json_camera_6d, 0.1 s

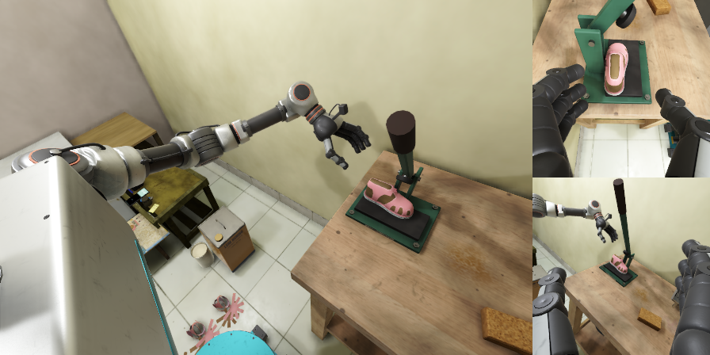R 189 230 121, 10 -68 73, 86 -30 -41, 126, tips 0 -75 145, 23 74 147, 0 74 147, -23 74 147. L 257 -69 711, 67 74 -4, -68 59 -43, 80, tips 0 50 145, 23 -48 147, 0 -48 147, -23 -48 147. Base. Camera 674, -14 -68 -72
{"right": {"position": [0.189, 0.230, 0.121], "rotation": [-0.499, -0.667, -0.554, 0.860, -0.304, -0.409], "gripper": 0.126, "thumb": [0.000, -0.075, 0.145], "index": [0.023, 0.074, 0.147], "middle": [0.000, 0.074, 0.147], "ring": [-0.023, 0.074, 0.147]}, "left": {"position": [0.257, -0.069, 0.711], "rotation": [0.291, -0.314, -0.904, -0.683, 0.593, -0.426], "gripper": 0.080, "thumb": [0.000, 0.050, 0.145], "index": [0.023, -0.048, 0.147], "middle": [0.000, -0.048, 0.147], "ring": [-0.023, -0.048, 0.147]}, "base": [0.000, 0.000, 0.000]}

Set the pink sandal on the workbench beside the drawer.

{"right": {"position": [0.189, 0.230, 0.121], "rotation": [-0.499, -0.666, -0.554, 0.860, -0.304, -0.409], "gripper": 0.126, "thumb": [0.000, -0.075, 0.145], "index": [0.023, 0.074, 0.147], "middle": [0.000, 0.074, 0.147], "ring": [-0.023, 0.074, 0.147]}, "left": {"position": [0.268, -0.051, 0.742], "rotation": [0.304, -0.320, -0.897, -0.678, 0.589, -0.439], "gripper": 0.080, "thumb": [0.000, 0.050, 0.145], "index": [0.023, -0.048, 0.147], "middle": [0.000, -0.048, 0.147], "ring": [-0.023, -0.047, 0.147]}, "base": [0.000, 0.000, 0.000]}
